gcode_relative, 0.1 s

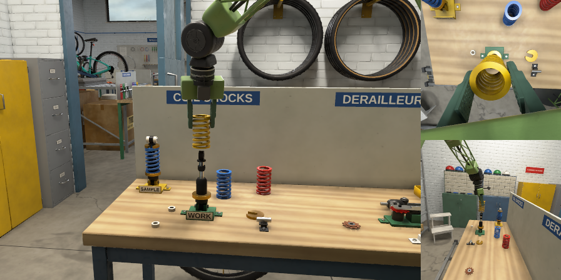R 805 167 266, 20 -14 -97, -55 -84 1, 50. Base. Camera 86 773 429, 73 -65 -21, -67 -75 0

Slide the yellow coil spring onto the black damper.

G91 G1 X0.0 Y0.0 Z-2.6 A0.0 B0.0 C0.0 S40.4
